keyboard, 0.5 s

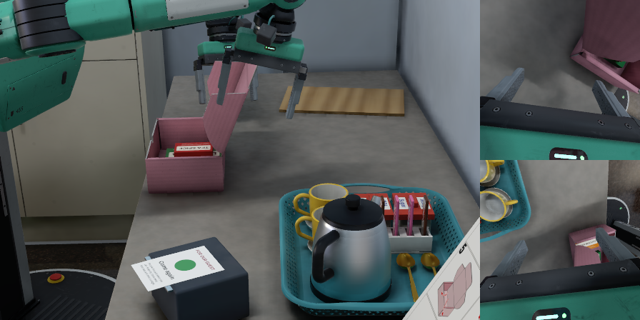R 13 447 1243, -24 97 0, -97 -24 1, 110. L -43 562 1614, 6 92 -38, -93 -9 -36, 110. Base. Camera 1460, -1 41 91, 100 3 0

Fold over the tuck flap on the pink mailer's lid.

R> d28 w52 L> d57 f33 s26 k2 e19 l1 x1
